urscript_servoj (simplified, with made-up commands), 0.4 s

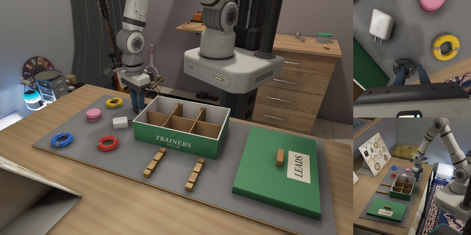R joints -1 35 126 1 20 -3, 478 8 29, -1 1 -100, 5 -100 -1, 31. Torso joints 484. Camera 858 672 456, -54 -64 -54, -76 65 -1
servoj([-0.0164, 0.6063, 2.1918, 0.0162, 0.3487, -0.0474])
rq_move(184)
set_torso([0.484])

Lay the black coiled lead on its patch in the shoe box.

servoj([-0.0164, 0.6071, 2.1909, 0.0160, 0.3495, -0.0472])
rq_move(221)
